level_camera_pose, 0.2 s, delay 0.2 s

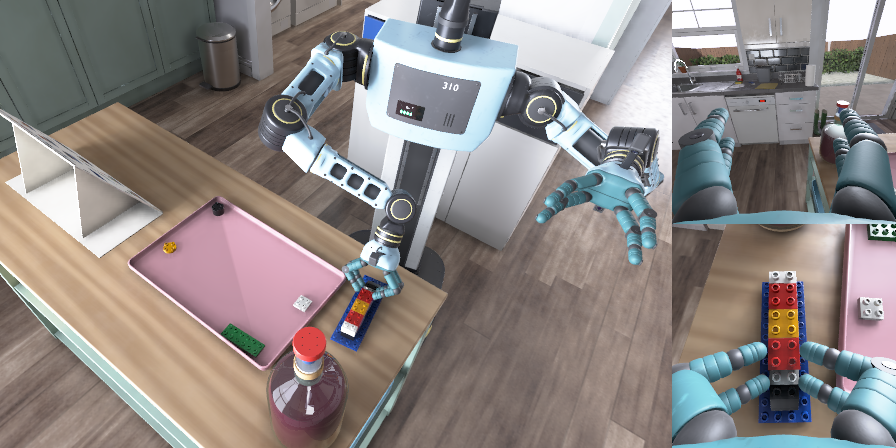R 123 843 546, -26 82 -52, -90 0 44, 28, tips 19 -22 109, 19 21 109, -19 22 109, -19 -22 109. L 400 446 419, -59 7 -80, -80 6 60, 112, tips 19 66 131, 19 -66 131, -19 -66 131, -19 66 131. Base. Camera 1660, 5 74 67, 100 -6 0
R531711386474582448410500544028t500500500i500500500m500500500r500500500 L600611355441507420420506560112t500500500i500500500m500500500r500500500 B500500500

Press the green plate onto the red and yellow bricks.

R530704386475581448410500543032t500498500i500503501m500502500r500498500 L600612355441507420420506560112
